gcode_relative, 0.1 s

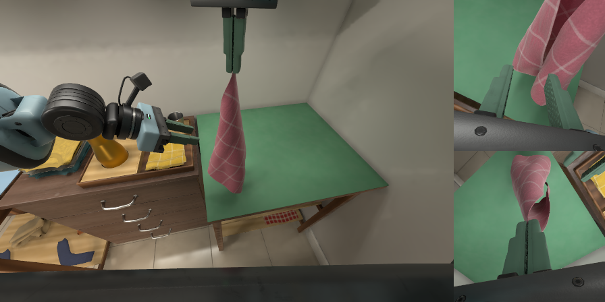R 476 -18 414, 0 0 -100, 26 97 0, 1. L 479 86 246, 35 -74 -57, -90 -43 0, 36. Base. Camera 190 -1 512, 66 -1 -75, -2 -100 0

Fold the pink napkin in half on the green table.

T1 G91 G1 X0.0 Y0.0 Z0.0 A0.0 B0.0 C0.0 S0.0
